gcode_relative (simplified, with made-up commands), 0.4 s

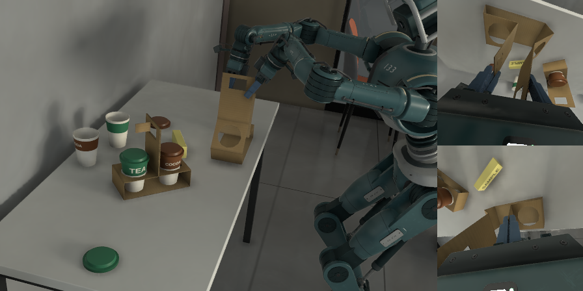R 609 -80 200, 19 18 -97, -16 -96 -21, 1. L 533 -32 241, 50 -10 -86, 16 99 -3, 74. Base. Camera 579 1605 900, 2 -88 -48, -99 -7 9

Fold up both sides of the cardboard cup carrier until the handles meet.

T1 G91 G1 X0.3 Y0.2 Z0.7 A0.0 B0.0 C0.0 S0.0
T2 G91 G1 X-0.9 Y-2.6 Z-0.2 A0.8 B-0.3 C0.0 S91.3
